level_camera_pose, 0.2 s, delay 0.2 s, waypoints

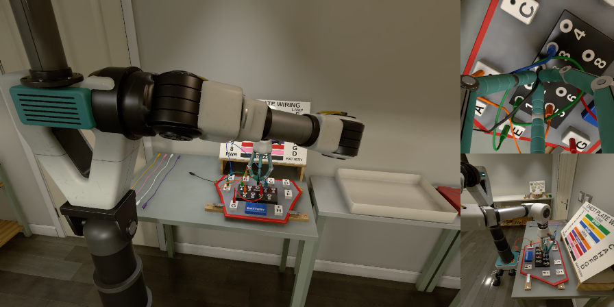R 134 598 936, -2 99 12, -14 11 -98, 4, tips 0 -7 200, 8 4 200, -7 5 201. Base. Camera 1549, 1 46 89, 100 -2 0
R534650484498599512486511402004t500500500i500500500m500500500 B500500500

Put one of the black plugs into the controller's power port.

R533652484498599510486510402000t500501499i497499499m503499499
